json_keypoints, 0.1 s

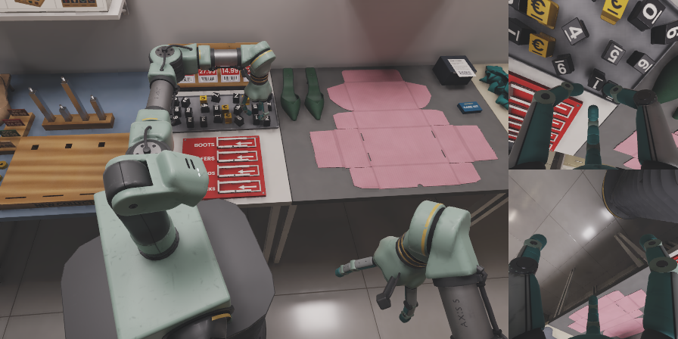R 413 -184 255, 0 0 -100, 0 100 0, 142, tips 0 -82 147, 71 41 147, -71 41 147. L 443 508 68, -1 -1 -100, 77 64 -1, 36, tips 0 26 146, 22 -13 146, -22 -13 146. Base. Camera 76 -242 915, 25 50 -83, 92 -39 4
{"right": {"points": [413.0, -183.9, 374.8, 412.8, -265.1, 254.8, 412.7, -103.0, 254.7], "thumb": [0.0, -81.8, 146.7], "index": [70.7, 40.8, 146.7], "middle": [-70.7, 40.8, 146.7]}, "left": {"points": [443.4, 508.5, 187.9, 463.9, 525.4, 67.7, 421.3, 489.7, 68.2], "thumb": [0.0, 26.2, 146.5], "index": [22.0, -12.6, 146.3], "middle": [-22.4, -13.0, 146.2]}, "base": [0.0, 0.0, 0.000]}

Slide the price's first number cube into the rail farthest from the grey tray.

{"right": {"points": [412.6, -184.3, 374.8, 412.5, -265.3, 254.8, 412.5, -103.2, 254.9]}, "left": {"points": [449.2, 515.2, 179.1, 470.0, 534.1, 59.2, 428.2, 496.9, 59.1], "thumb": [0.0, 26.3, 146.5], "index": [22.4, -12.7, 146.4], "middle": [-22.6, -13.2, 146.3]}, "base": [-0.1, 0.2, -0.001]}
